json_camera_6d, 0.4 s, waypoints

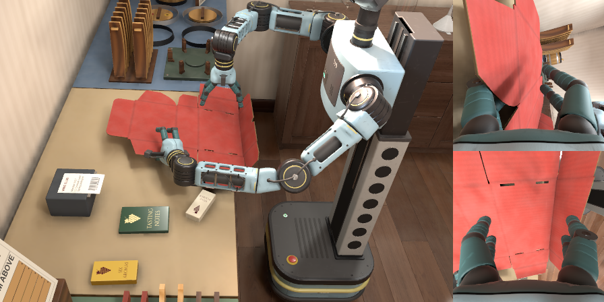R -16 -175 1525, -6 75 66, 100 4 3, 112, tips 19 -66 131, 19 66 131, -19 66 131, -19 -66 131. L -206 -39 1432, -40 -44 80, 22 -90 -38, 41, tips 19 29 131, 19 -29 131, -19 -28 131, -19 28 131. Base. Camera 1803, 5 -75 -66
{"right": {"position": [-0.016, -0.175, 1.525], "rotation": [0.004, -0.659, 0.752, 0.998, 0.044, 0.033], "gripper": 0.112, "thumb": [0.019, -0.066, 0.131], "index": [0.019, 0.066, 0.131], "middle": [-0.019, 0.066, 0.131], "ring": [-0.019, -0.066, 0.131]}, "left": {"position": [-0.206, -0.039, 1.432], "rotation": [-0.887, -0.027, -0.461, 0.223, -0.899, -0.376], "gripper": 0.041, "thumb": [0.019, 0.029, 0.131], "index": [0.019, -0.029, 0.131], "middle": [-0.019, -0.028, 0.131], "ring": [-0.019, 0.028, 0.131]}, "base": [0.000, 0.000, 0.000]}

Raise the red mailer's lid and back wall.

{"right": {"position": [-0.030, -0.117, 1.575], "rotation": [-0.040, -0.662, 0.749, 0.998, 0.012, 0.064], "gripper": 0.112, "thumb": [0.019, -0.066, 0.131], "index": [0.019, 0.066, 0.132], "middle": [-0.019, 0.066, 0.131], "ring": [-0.019, -0.066, 0.132]}, "left": {"position": [-0.207, -0.039, 1.432], "rotation": [-0.887, -0.027, -0.461, 0.223, -0.899, -0.376], "gripper": 0.040, "thumb": [0.019, 0.028, 0.131], "index": [0.019, -0.028, 0.131], "middle": [-0.019, -0.029, 0.131], "ring": [-0.019, 0.029, 0.131]}, "base": [0.000, 0.000, 0.000]}
